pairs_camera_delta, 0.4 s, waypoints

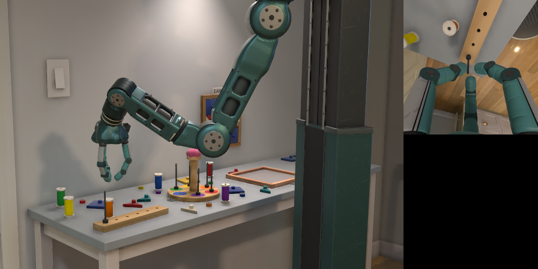R -250 113 1502, 0 99 15, 63 12 -77, 16, tips 0 -16 152, 14 8 152, -14 8 152. Base. Camera 481, 1 -99 -15

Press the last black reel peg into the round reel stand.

position x=-11 y=+14 z=-17 rotation rx=-0.1 ry=-4.2 rz=+0.0 grip=+1 thumb thumb_x=+0 thumb_y=+0 thumb_z=+0 index index_x=+0 index_y=+0 index_z=+0 middle middle_x=+0 middle_y=+0 middle_z=+0 | base forward=+0 left=+0 turn_left=+0.0
